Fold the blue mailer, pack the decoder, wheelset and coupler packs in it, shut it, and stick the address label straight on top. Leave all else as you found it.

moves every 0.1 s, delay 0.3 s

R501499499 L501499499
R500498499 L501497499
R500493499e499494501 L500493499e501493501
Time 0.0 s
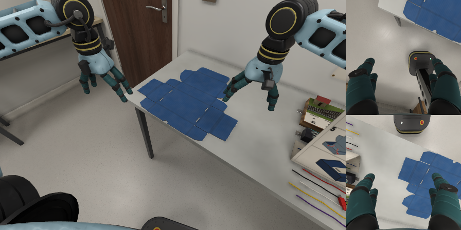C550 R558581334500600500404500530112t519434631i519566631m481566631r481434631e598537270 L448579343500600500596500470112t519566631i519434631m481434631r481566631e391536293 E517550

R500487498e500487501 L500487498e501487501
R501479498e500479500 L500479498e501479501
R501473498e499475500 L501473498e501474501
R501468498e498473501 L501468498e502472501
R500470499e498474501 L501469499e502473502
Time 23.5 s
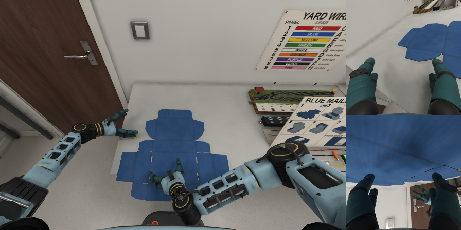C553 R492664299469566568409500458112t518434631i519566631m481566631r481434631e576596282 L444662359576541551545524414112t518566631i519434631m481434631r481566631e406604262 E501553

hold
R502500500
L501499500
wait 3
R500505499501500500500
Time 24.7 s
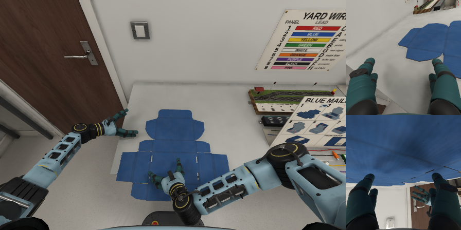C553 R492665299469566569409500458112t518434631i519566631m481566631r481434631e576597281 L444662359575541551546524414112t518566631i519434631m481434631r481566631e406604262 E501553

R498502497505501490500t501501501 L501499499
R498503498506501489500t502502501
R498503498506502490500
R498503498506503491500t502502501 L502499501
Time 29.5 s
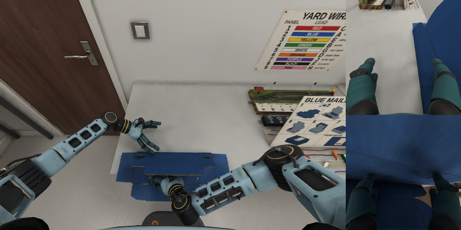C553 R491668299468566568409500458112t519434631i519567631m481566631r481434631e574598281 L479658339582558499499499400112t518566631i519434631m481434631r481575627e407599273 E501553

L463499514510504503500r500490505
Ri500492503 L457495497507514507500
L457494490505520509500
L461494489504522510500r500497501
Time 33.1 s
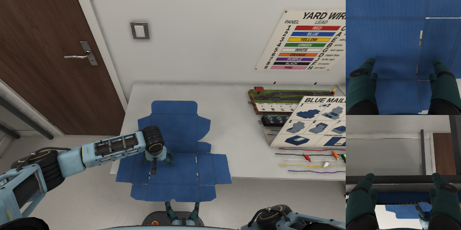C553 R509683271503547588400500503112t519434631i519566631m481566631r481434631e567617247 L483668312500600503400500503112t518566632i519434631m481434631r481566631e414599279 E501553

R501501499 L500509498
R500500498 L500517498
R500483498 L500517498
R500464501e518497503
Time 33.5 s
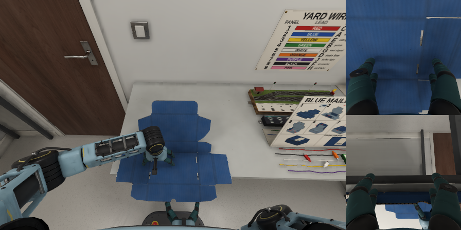C553 R509683271503547588400500503112t519434631i519566631m481566631r481434631e567617247 L483668312500600504400500503112t518566632i519434631m481434631r481566631e415599279 E501553

R501455508498500500500e525494507 Lt500499500
R501456517495500500500
R501464528489501500500 Lm500499499
R501472537485501500500
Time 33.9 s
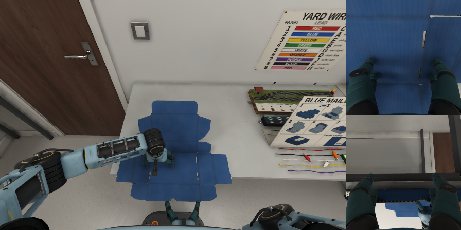C553 R509679271503548588400500503112t519434631i519566631m481566631r481434631e570616248 L484672312500600504400500503112t518567631i519434631m481434631r481566631e416600279 E501553

R500482541481501501500 L499506499500501500500
R500491540480500501500 Lt500498501
R500501536480501502500
R500508530482501501500e507490518
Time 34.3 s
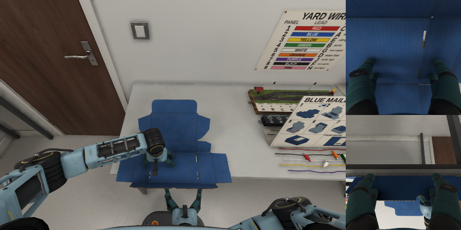C553 R510666278503558581400501503112t519434631i519566631m481566631r481434631e578613254 L483671312501600504400500502112t518567631i519434631m481434631r481566631e416600279 E501553

R500508521488501501500
hold
Rm500498501 Li500501500r500500501
R501501500498501500500 Lm500501501
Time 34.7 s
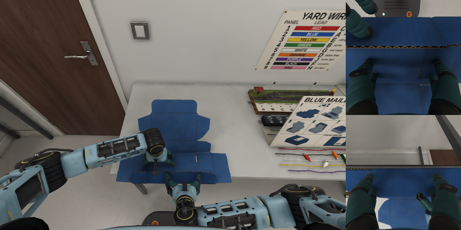C553 R510666290502575566400500503112t519434631i519566631m481567631r481434631e583609260 L483672313500600504400500503112t519567631i519434631m481434631r481566631e416600279 E501553

R504497491492501500500 Lr500499501
R508493481485501500500m500497501 Lt500498501
R514491474480501500500 Lr500499500
R519491472478500500500
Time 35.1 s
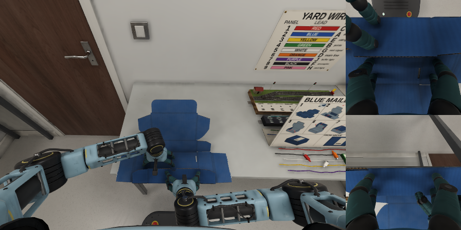C553 R510666292502579562400500502112t519434631i519566631m481567631r481433631e583608262 L483672313500600504400500503112t519567631i519434631m481434631r481566631e416600279 E501553

R527494474477500500500
R533497476477501500500m500497501 Lt500497501m500501500
R540501479477501500500
R545504480477501500500m500498501
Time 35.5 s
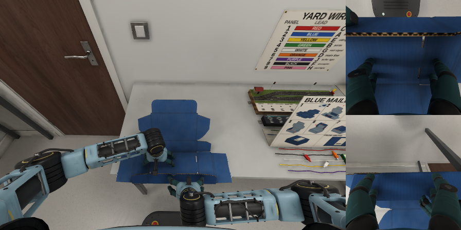C553 R513663285501589545400500503112t519434631i519566631m481567631r481434631e589606260 L483672312500600504400500503112t519566631i519434631m481434631r481566631e416600279 E501553

R548505481477501500500m500500501
R546505482478501500500m500501500 Lr500499500
R532504488484500500500m500502499
R517502493
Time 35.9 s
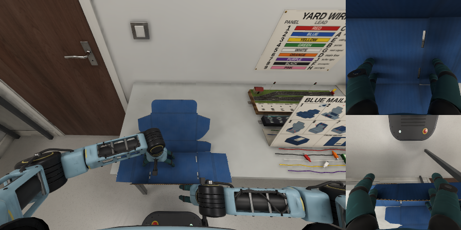C553 R526663276500598520400500503112t519434631i519566631m481564632r481434631e601599257 L483672312500600503400500503112t519566631i519434631m481434631r481566631e416600279 E501553

L499505498i500502501
hold
hold
hold
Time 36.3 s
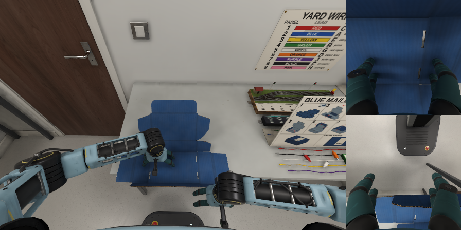C553 R538664271499600501400499503112t519434631i519566631m481566631r481434631e610590254 L483672312500600503400500503112t519566631i519434631m481434631r481566631e415600279 E501553

hold
hold
R498500499
hold
Li500502502m500502501
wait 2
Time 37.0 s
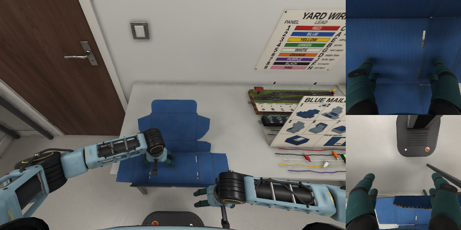C553 R538664271500600500400500503112t519434631i519566631m481566631r481434631e610590254 L483672312500600503400500503112t519566631i519434631m481434631r481566631e415600279 E501553

R515501501 Lr500498501
R531501502
R548501502
R552501503500499500500 Li500503500
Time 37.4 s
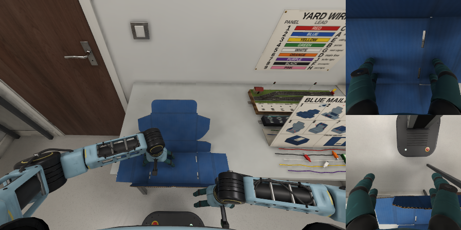C553 R538664271500600500400500503112t519434631i519566631m481566631r481434631e610590254 L483672312501600503400501503112t519566631i519434632m481434631r481566631e415600279 E501553

R537502519
R515502537
R496502547e489509523
R486501547 Lt500496502m500500501
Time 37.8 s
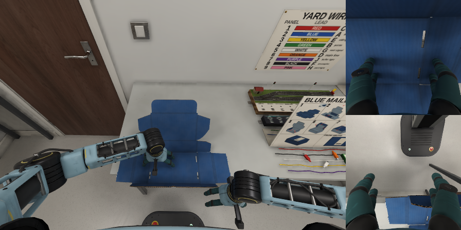C553 R551665272500600500400500503112t519434631i519566631m481566631r481434631e618580249 L483672312501600503400501503112t519566631i519434632m481434631r481566631e415600279 E501553

R480501546
R473501543 Lm500501500
R466502530 Lm500501500
R459502514 Lm500500499
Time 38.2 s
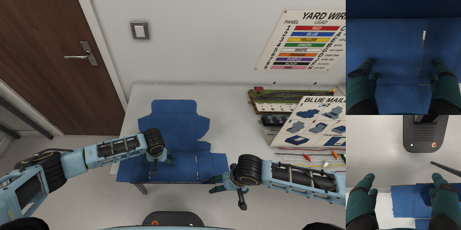C553 R554666285500600499400500502112t519434631i519566631m481566631r481434631e616580254 L483672312500600504400500503112t519566631i519434631m481434631r481566631e415600279 E501553

R454501500
R457501493i500505498
R489500497i500506498
R527501506i500505498 Lt499496501
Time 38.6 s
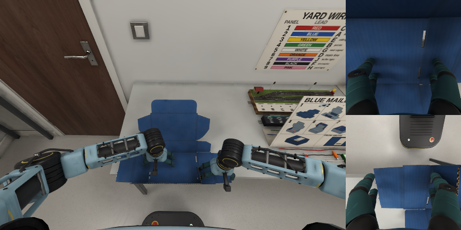C553 R544667296500600499400500502112t519434631i519562633m481566631r481434631e608588263 L483672312500600504400500503112t519566631i519434631m481434631r481566631e415600279 E501553

R556501515
R565502522i500502499 Li500503502
R561501533i500499500 Lt500496501
R554500542
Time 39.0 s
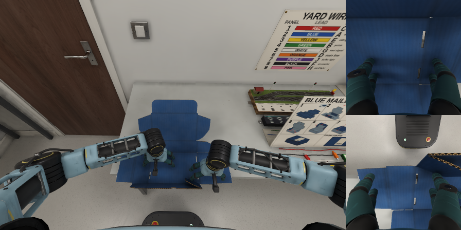C553 R538667296500600500400500502112t519434631i519567631m481566631r481434631e605591265 L483672312500600503400500503112t519566631i519433630m481434631r481566631e416600279 E501553

R544499550501500499500 Lm500501501
R535498553 Li500504502
R522498555502500499500
R510498556503500499500e481504527
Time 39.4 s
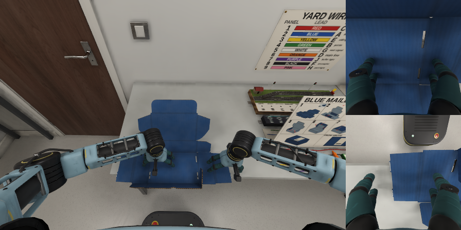C553 R559667306499600499400499502112t519434631i519567631m481566631r481434631e612582261 L483672312500600504400500503112t518566631i519433631m481434631r481566631e415600279 E501553

R502498558e476505531 Li500504501r500499500
R495498558503500499500 Lt500497502
R475499546
R456500526503500500500 Lt500496502
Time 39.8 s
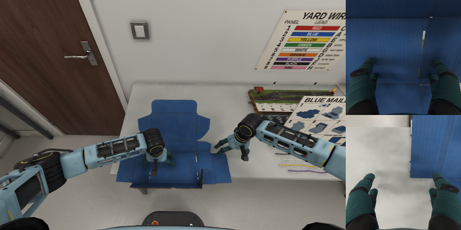C553 R569667325500600501400500502112t519434631i519566631m481566631r481434631e609582267 L483672312501600504400500503112t518566631i519434631m481434631r481566631e415600279 E501553

R461502491505500499500
R479502461508500499500
R491501445509500500500
R490498445507500501500 Lt500496502r500499501
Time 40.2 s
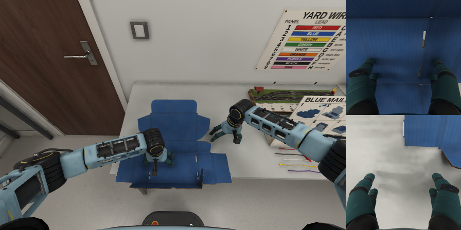C553 R563667341500600502400500502112t519434631i519566631m481566631r481434631e598585277 L483671312500600503400500503112t519567631i519434631m481434631r481566631e415599278 E501553

R479497449505500501500
R468496455504500500500 Lm500500499
R458499470504500500500 Lr500498501
R453502486504500500500i500501500
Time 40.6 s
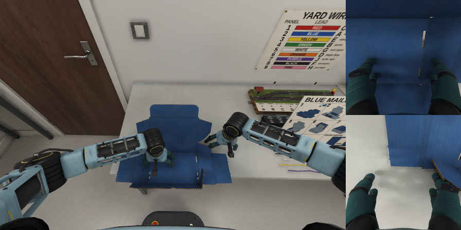C553 R556667327501599512400500502112t519434631i519566631m481566631r481434631e605585269 L483671312500600504400500503112t518566631i519434631m481434631r481566631e415600279 E501553

R453504500e472517517
R456505507502499500500e470514519 Lt500495501
R469503508501499500500m500512496
Rm500509497
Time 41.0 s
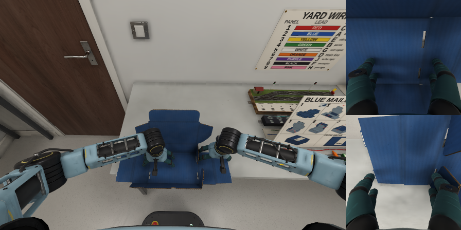C553 R545666316501598517400501503112t519434631i519566631m481560633r481434631e604588267 L483671312500600503400500503112t518566631i519434631m481434631r481566631e415600279 E501553

R496500502 Lm500500501
Rm500504498
Rm500502499
Rm500501500 Lr500499500
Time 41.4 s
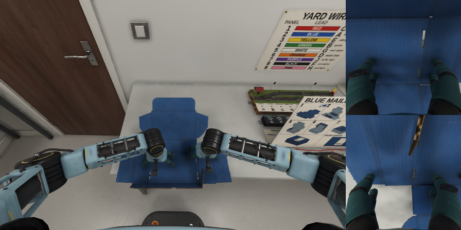C553 R534668318501598519400501502112t519434631i519567631m481566631r481434631e597593272 L483672312500600503400500503112t519566631i519434631m481434630r481566631e416600279 E501553

Rm500499500
Rm500498501
Lt499495502i500504502m500501500
Rm500497501
Rm500497501
